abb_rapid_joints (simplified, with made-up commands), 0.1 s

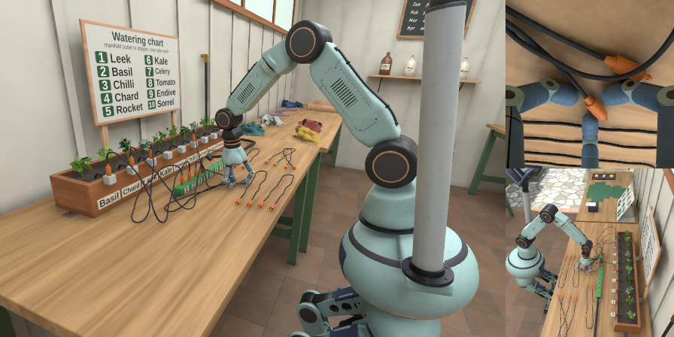R joints 10 27 100 -4 48 95, 442 -100 0, -13 -7 -99, -19 -98 9, 28, tips 0 -21 132, 19 11 132, -19 11 133. Torso joints 186. Base. Camera 60 762 418, 33 -88 -35, -93 -37 6
MoveAbsJ [9.6,27.4,100.4,-4.2,48.2,94.7], v10, fine, tool0;
g_MoveTo 27.7;
Set_thumb [0.0,-21.3,131.6];
Set_index [19.0,11.4,132.1];
Set_middle [-19.0,11.3,132.8];
Set_torso [185.7];
Set_base [0.0,0.0,0.0];

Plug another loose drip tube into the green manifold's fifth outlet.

MoveAbsJ [9.5,27.6,100.5,-4.4,48.2,95.0], v20, fine, tool0;
g_MoveTo 20.7;
Set_thumb [0.0,-17.3,132.6];
Set_index [15.0,8.4,133.1];
Set_middle [-15.0,8.3,132.8];
Set_base [-0.1,0.0,0.0];
